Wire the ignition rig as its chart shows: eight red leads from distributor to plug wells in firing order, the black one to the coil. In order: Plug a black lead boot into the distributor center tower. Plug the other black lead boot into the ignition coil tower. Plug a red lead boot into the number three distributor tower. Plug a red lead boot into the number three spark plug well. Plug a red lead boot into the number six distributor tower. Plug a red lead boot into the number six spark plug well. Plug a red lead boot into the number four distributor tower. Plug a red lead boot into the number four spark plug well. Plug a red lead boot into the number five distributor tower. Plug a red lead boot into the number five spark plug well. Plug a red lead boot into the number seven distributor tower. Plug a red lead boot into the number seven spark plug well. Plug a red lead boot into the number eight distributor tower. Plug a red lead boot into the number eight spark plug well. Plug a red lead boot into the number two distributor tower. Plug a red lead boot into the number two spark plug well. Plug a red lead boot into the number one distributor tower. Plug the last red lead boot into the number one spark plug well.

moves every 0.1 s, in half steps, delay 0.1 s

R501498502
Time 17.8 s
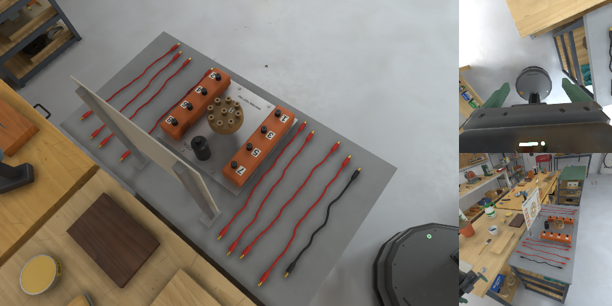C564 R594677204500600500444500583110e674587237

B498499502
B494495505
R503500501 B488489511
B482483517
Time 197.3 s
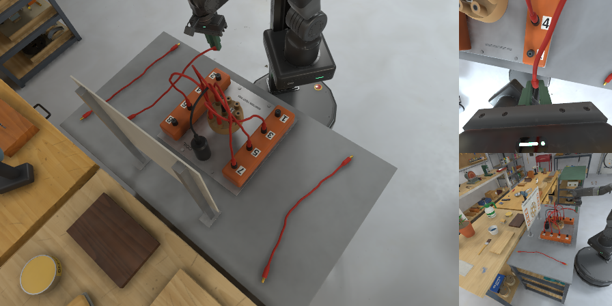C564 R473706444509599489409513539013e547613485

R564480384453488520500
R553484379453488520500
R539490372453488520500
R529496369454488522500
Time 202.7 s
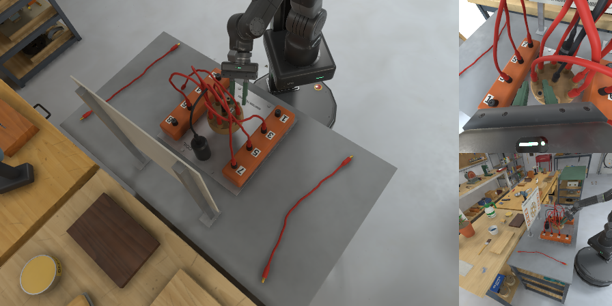C564 R487711395489571431402504521028e550613486

R477486573506534467500
R468496577507542461500
R458506577510544457500
R453512573510544457500
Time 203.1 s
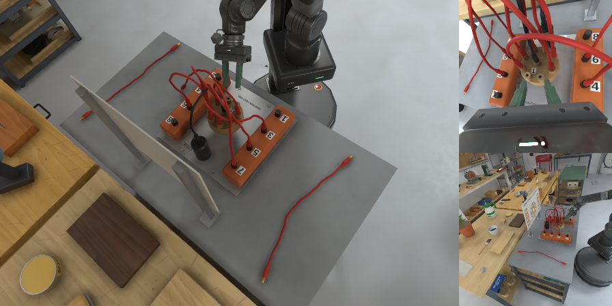C564 R480709412491578438417528548036e553613489

R448518569511546456500
R447522568511546456500
R445526564511546456500
R442526561512548458500
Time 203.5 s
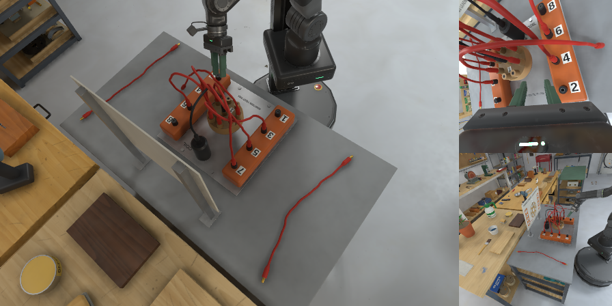C564 R468713426498584446450546574036e544614485

R440528558512548458500
R438528552511546459500
R437528546512546461500
R436528541513548459500
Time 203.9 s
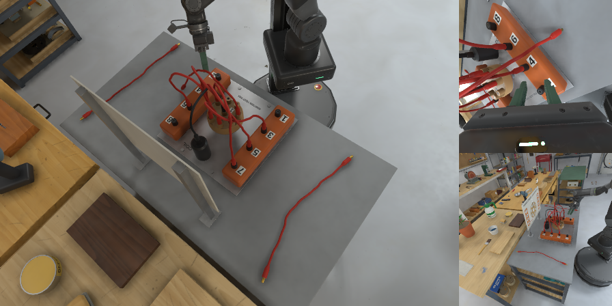C564 R455719438507588453494548588036e528617480

R434530535512548461500
R431532530513548462500
R431536523513548462500
R431538516513548462500
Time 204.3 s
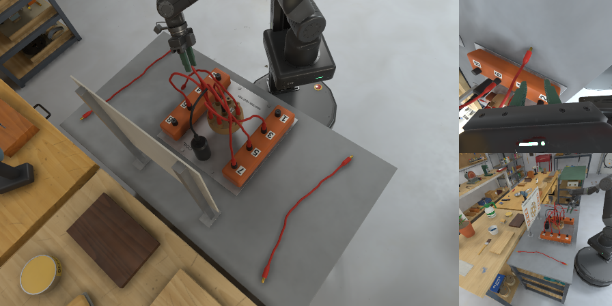C564 R441725444516589457534536587036e513622478

R435540508511546463500
R439540503511544466500
R451534499510538472500
R466524499508526480500
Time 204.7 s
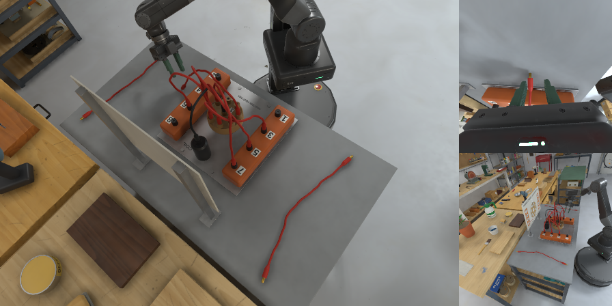C564 R427734446525587457568515572036e494632475

R482512498505514489500
R494504499501506497500
hold
hold
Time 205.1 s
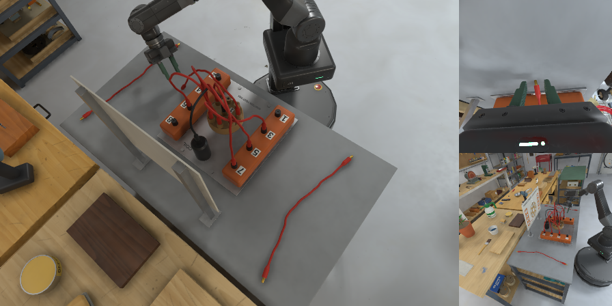C564 R424737445528586457576508565036e487637474

R502500499500500500500
hold
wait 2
R513502487497500507500
R525508473493500512500
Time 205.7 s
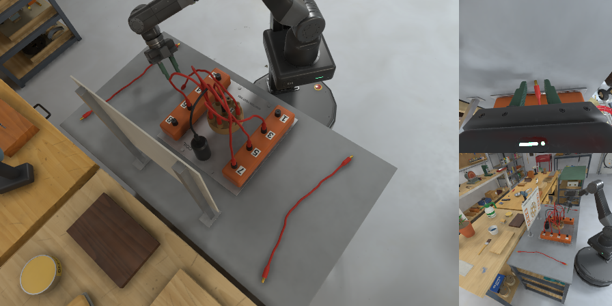C564 R424737445527586457576509565036e487637474

R536510461493500514500
R538514457493500514500
R532512461
R520508477
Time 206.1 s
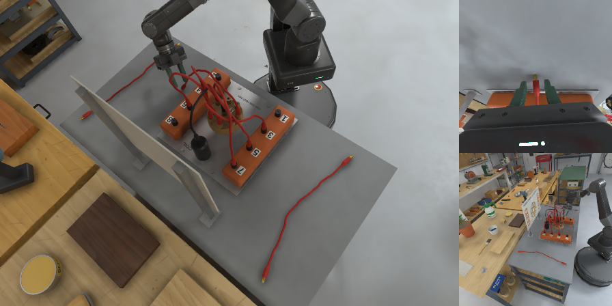C564 R431740437519586452574519564036e494633473

R511504488
R505500497
hold
hold
hold
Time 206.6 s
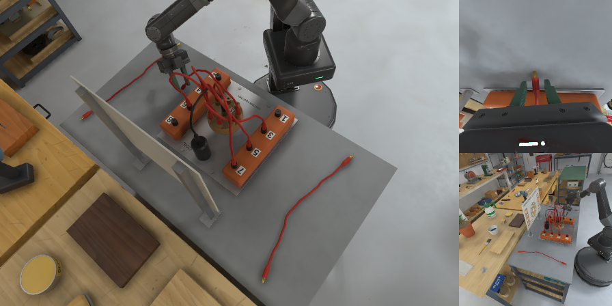C564 R433741435519586452574519564036e495632471

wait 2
R502498499499500503464
hold
R503500501500500500500
hold
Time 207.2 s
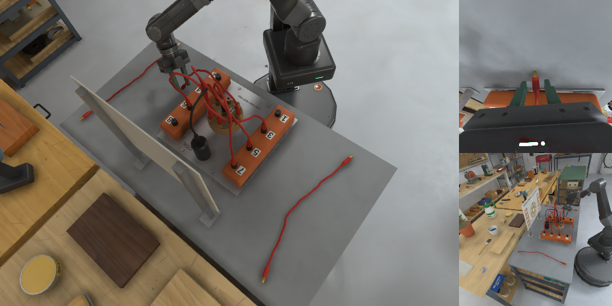C564 R433741434518586452574520564026e495632471

hold
hold
R500494500
R500488500
R502476499
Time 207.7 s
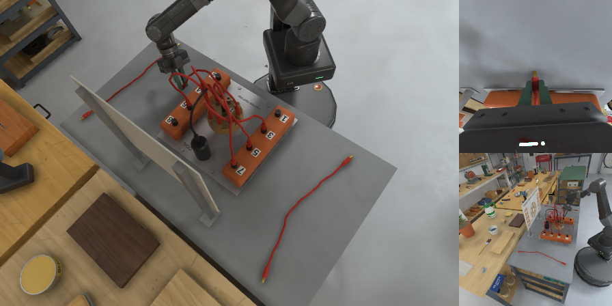C564 R432740435518586452574520564014e496632472

R502466499
R503468501
R503482501
hold
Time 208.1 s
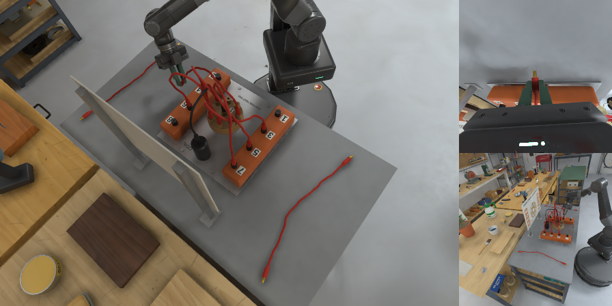C564 R433734435518586452574520564014e498630472

hold
R502500499
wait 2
R499490484497502495500
R495478465493504490500
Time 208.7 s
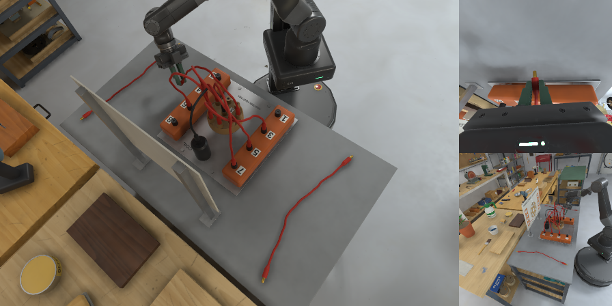C564 R433734435518586452574520564014e498630472

R493464440488504482500
R490452415481506476500
R488444397478508471500
R491440390477510470500
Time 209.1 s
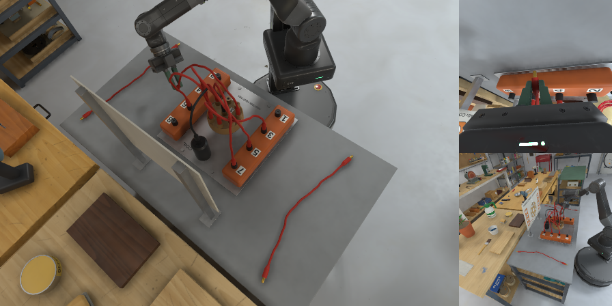C564 R430726419528577443579515559014e493635468

R497444389476508468500
R502454390476508468500
R506476406481506472500
R509494428485504479500
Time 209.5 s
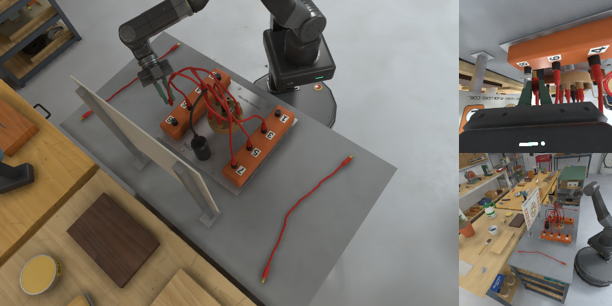C564 R429716398539561431584506553014e488640462

R508506458489504488500
R505510482494502495500
R502506496
hold
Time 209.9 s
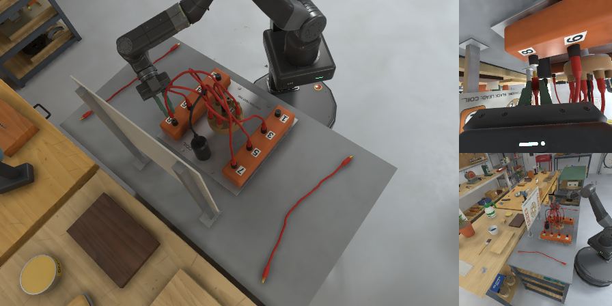C564 R431717388544551426586500551014e485644458

R501500502
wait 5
R503504501
R501510502
R501512502
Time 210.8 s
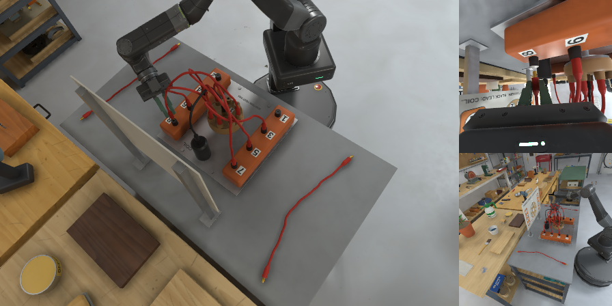C564 R431717388544551426586500551014e485644458

R501512502
R503512501
R503512501
R503508501
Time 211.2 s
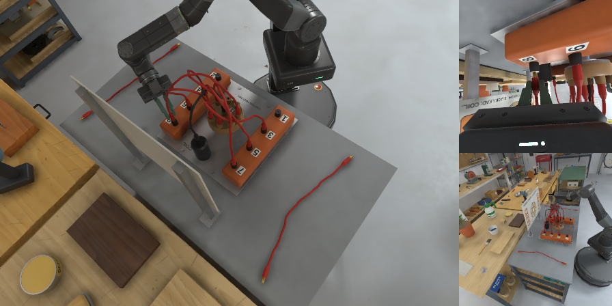C564 R430720388544550426586501551014e483645458

hold
R503502501
hold
hold
R503508501
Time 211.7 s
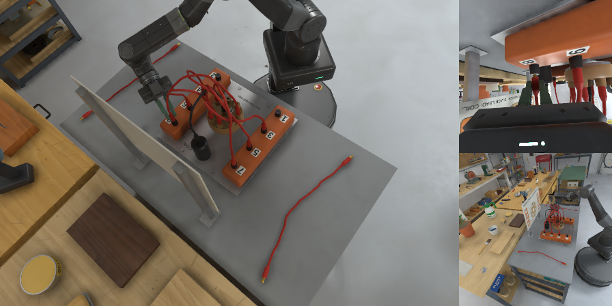C564 R430721388544550426586501551014e483646458

R503514501
R503518501
R503522501
R503520501504500499500
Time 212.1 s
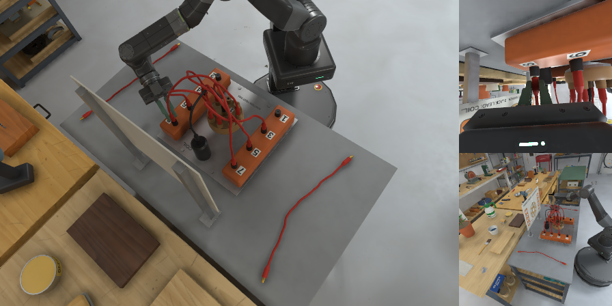C564 R430723388544550425586501551014e483646458

hold
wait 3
R503506501
R503498501
R503496501
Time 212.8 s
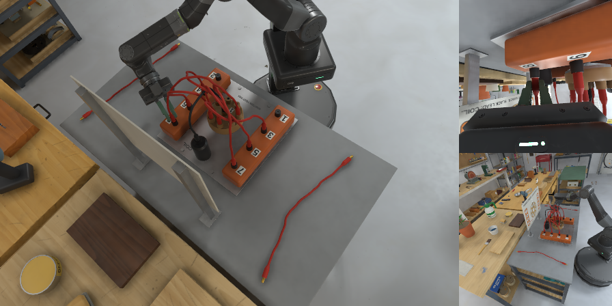C564 R430723388544550425586501551014e482647458

hold
R503496501
hold
hold
R503496501500500500514
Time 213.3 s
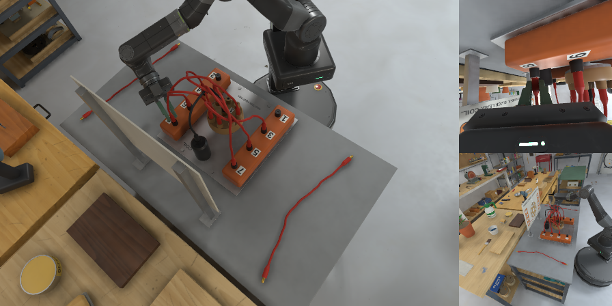C564 R430723388544551426586500551014e483646458

hold
hold
hold
R499500506
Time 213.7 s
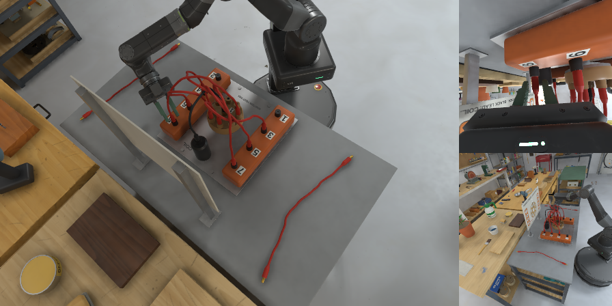C564 R431722388544551426586500551028e483646458

R495496511
R490490524
R484486537499496503500
R483484557501488509500
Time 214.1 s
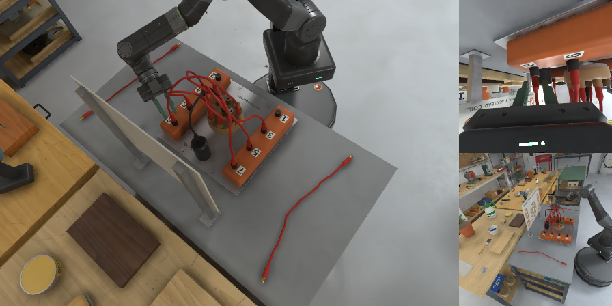C564 R429721392544551426586500551028e483646459

R484488576504478517500
R488492593506466523500
R493496604507454529500
R498502610510448532500
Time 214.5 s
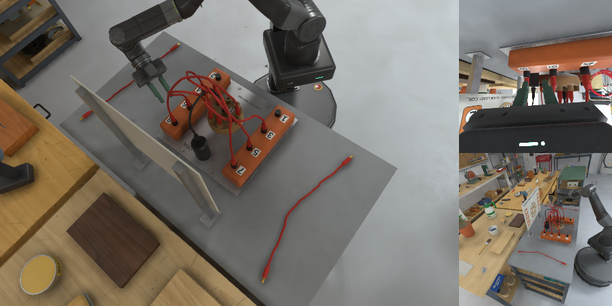C564 R425719409550560437573509567028e481646464

R500504614511446531500
R500504614512446528500
R499504612511444527500
R497504613511442524500
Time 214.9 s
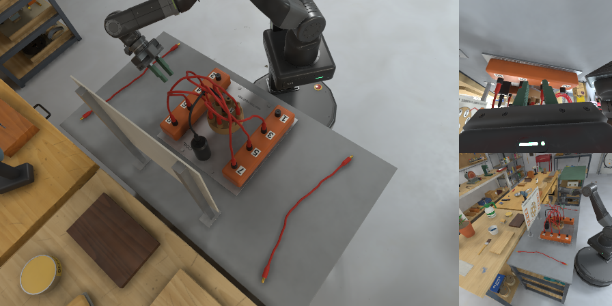C564 R424720433554575463539516591028e480645467

R496504614512442521500
R494504613512440518500
R494502613512438514500
R492502612513438508500
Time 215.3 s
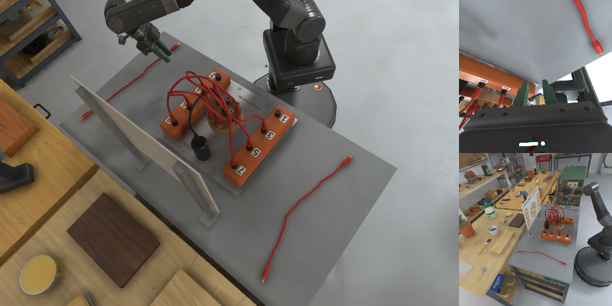C564 R423721458552585492495512599028e481644470

R489502609514438503500
R489506602515440497500
R489514594515440494500
R489526580515448490500
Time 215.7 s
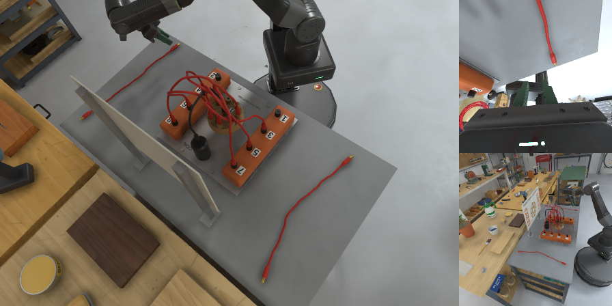C564 R420722483547584526448503585028e480644472

R491542557515460487500
R494548533515474487500
R500542514512486489500
R501528504507494495500
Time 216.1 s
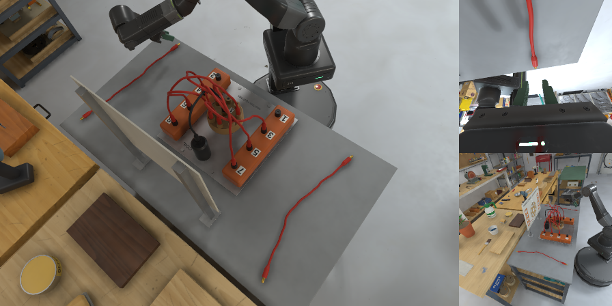C564 R418730491547577543432501573028e476649471

R503514501
hold
R502498499
hold
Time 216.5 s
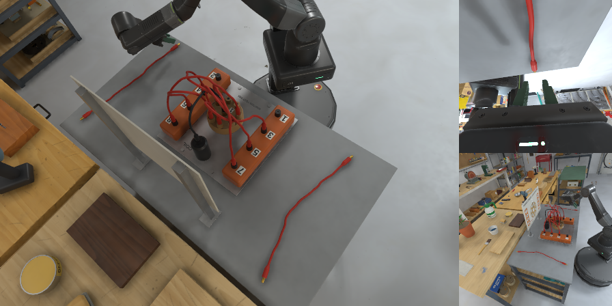C564 R418733492547576545431500572028e474651470

hold
hold
R506516501504500495500
R507534503507500493500
R507546503507500493500
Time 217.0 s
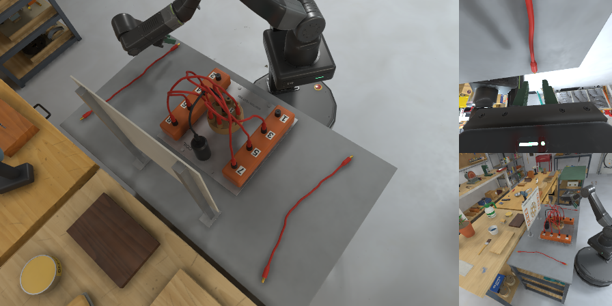C564 R418737492550573547431500572028e472654469

R506546501507498495500
R506536501
R503522501500500500472
R502508499
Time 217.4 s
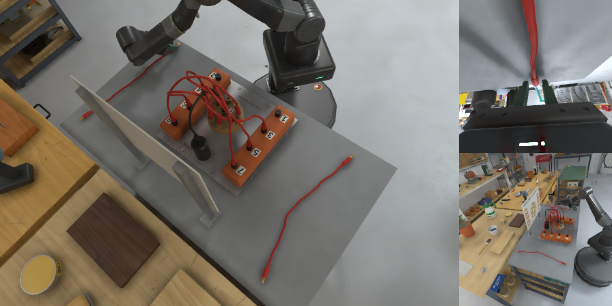C564 R419745492551571549431500572028e469658468

hold
hold
hold
hold
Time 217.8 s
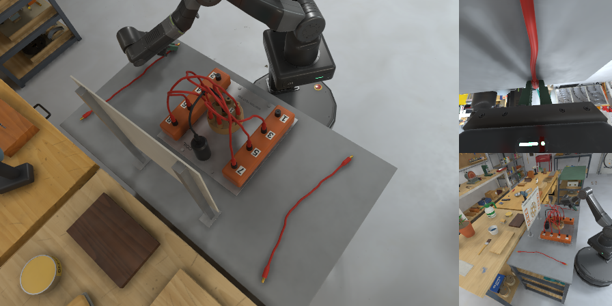C564 R419745492551571549431500572013e469658468

hold
R503492501
R503482501
R502470499
R500464500
R500474500
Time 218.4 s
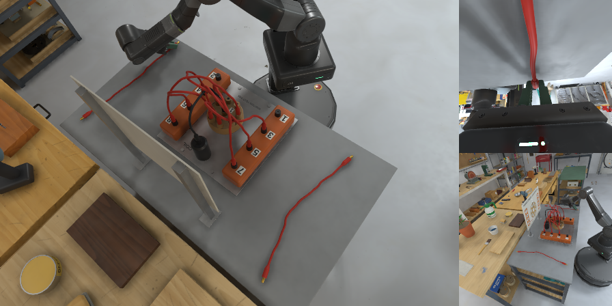C564 R419742492551571549431500572013e470656468

R503490501
hold
hold
hold
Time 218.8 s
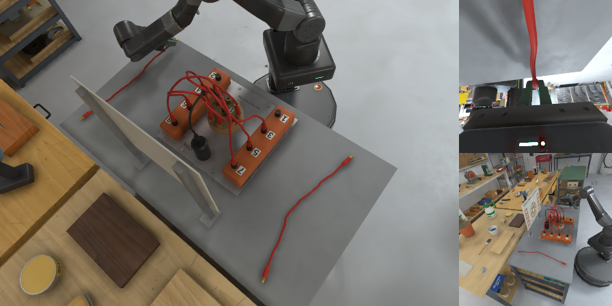C564 R419738492551571549431500572013e471655469

R512486492495498503500
R524470481489496505500
R544448468478494510500
R559436455469492514500
R574428445462490516500
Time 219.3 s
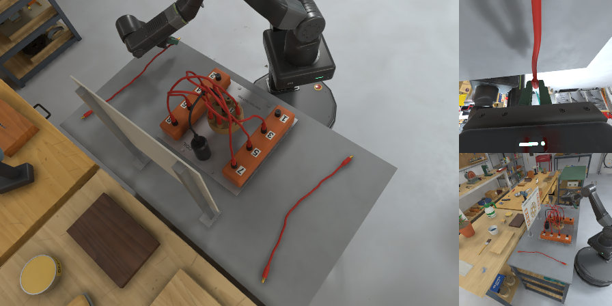C564 R425731487545579542428505569013e484641470

R583432437461488517500
R588438430459488518500
R591444428459488518500
R594450424459488518500
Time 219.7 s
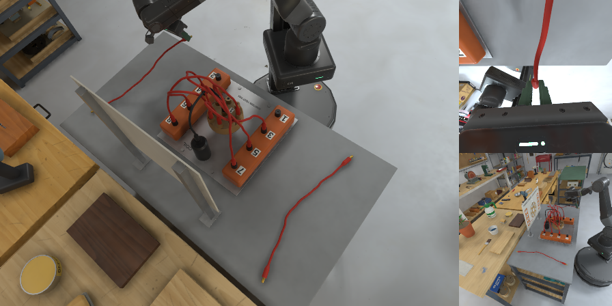C564 R441719476533592523422512561013e505626473

R595456419459490518500
R593462413457490519500
R590466405456488520500
R583470398453488523500
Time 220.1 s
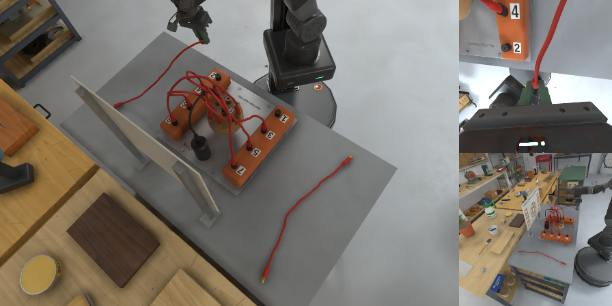C564 R461709459518598497415517549013e533615481

R573474390451488524500
R558478379450488527500
R542484370450488529500
R524494368451490531500
